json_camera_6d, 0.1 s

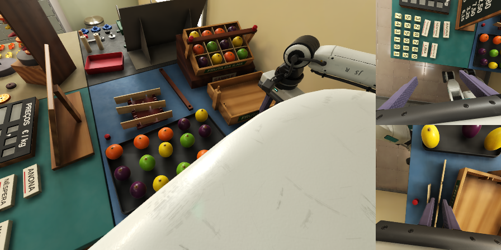R 271 -16 621, -1 62 79, -43 -71 55, 23. L -381 160 168, 0 61 79, 74 -53 41, 128. Base. Head -42 52. Camera 511, 0 -62 -79
{"right": {"position": [0.271, -0.016, 0.621], "rotation": [-0.901, 0.338, -0.271, -0.434, -0.711, 0.553], "gripper": 0.023}, "left": {"position": [-0.381, 0.160, 0.168], "rotation": [-0.670, -0.585, 0.457, 0.742, -0.528, 0.412], "gripper": 0.128}, "base": [0.000, 0.000, 0.000], "head": [-0.732, 0.908]}

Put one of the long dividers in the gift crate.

{"right": {"position": [0.270, -0.016, 0.621], "rotation": [-0.901, 0.338, -0.272, -0.434, -0.712, 0.553], "gripper": 0.000}, "left": {"position": [-0.381, 0.160, 0.168], "rotation": [-0.670, -0.585, 0.457, 0.742, -0.529, 0.412], "gripper": 0.128}, "base": [0.000, 0.000, 0.000], "head": [-0.730, 0.908]}
